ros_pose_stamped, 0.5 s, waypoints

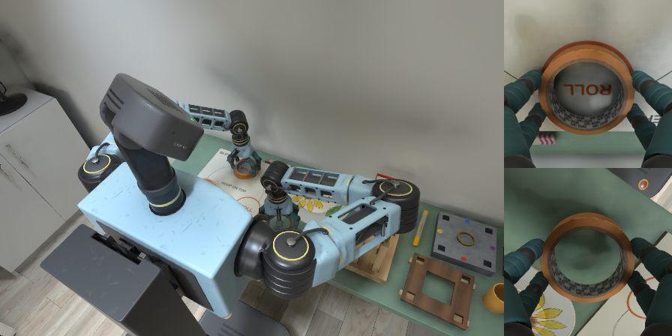R 334 -77 59, 0 -1 -100, -50 87 -1, 76, tips 19 -47 131, 19 46 132, -19 47 132, -19 -47 131. L 525 167 27, 0 0 -100, 0 100 0, 77, tips 18 45 131, 19 -48 132, -19 -49 132, -19 46 132. Base. Camera -152 -349 923, 55 40 -73, 49 -87 -10
right_pose: {position: {x: 0.3340, y: -0.0766, z: 0.0587}, orientation: {x: 0.257, y: -0.966, z: 0.004, w: 0.003}}
right_gripper: {position: 0.0761}
right_thumb: {thumb_x: 0.0185, thumb_y: -0.0465, thumb_z: 0.1312}
right_index: {index_x: 0.0186, index_y: 0.0458, index_z: 0.1317}
right_middle: {middle_x: -0.0186, middle_y: 0.0469, middle_z: 0.1315}
right_ring: {ring_x: -0.0186, ring_y: -0.0475, ring_z: 0.1315}
left_pose: {position: {x: 0.5248, y: 0.1673, z: 0.0267}, orientation: {x: 0.001, y: 1.000, z: -0.001, w: 0.000}}
left_gripper: {position: 0.0772}
left_thumb: {thumb_x: 0.0184, thumb_y: 0.0453, thumb_z: 0.1311}
left_index: {index_x: 0.0186, index_y: -0.0480, index_z: 0.1316}
left_middle: {middle_x: -0.0186, middle_y: -0.0488, middle_z: 0.1322}
left_ring: {ring_x: -0.0186, ring_y: 0.0460, ring_z: 0.1320}
base: {forward: 0.0000, left: 0.0000, turn_left: 0.000}

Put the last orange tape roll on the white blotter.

right_pose: {position: {x: 0.3575, y: 0.0532, z: 0.0525}, orientation: {x: 0.256, y: -0.967, z: 0.001, w: 0.001}}
right_gripper: {position: 0.0612}
right_thumb: {thumb_x: 0.0186, thumb_y: -0.0346, thumb_z: 0.1312}
right_index: {index_x: 0.0186, index_y: 0.0262, index_z: 0.1308}
right_middle: {middle_x: -0.0186, middle_y: 0.0262, middle_z: 0.1308}
right_ring: {ring_x: -0.0186, ring_y: -0.0268, ring_z: 0.1308}
left_pose: {position: {x: 0.5243, y: 0.1673, z: 0.0270}, orientation: {x: 0.002, y: 1.000, z: -0.002, w: 0.000}}
left_gripper: {position: 0.0625}
left_thumb: {thumb_x: 0.0185, thumb_y: 0.0358, thumb_z: 0.1312}
left_index: {index_x: 0.0186, index_y: -0.0305, index_z: 0.1315}
left_middle: {middle_x: -0.0186, middle_y: -0.0317, middle_z: 0.1326}
left_ring: {ring_x: -0.0186, ring_y: 0.0280, ring_z: 0.1316}
base: {forward: -0.0001, left: 0.0000, turn_left: 0.000}
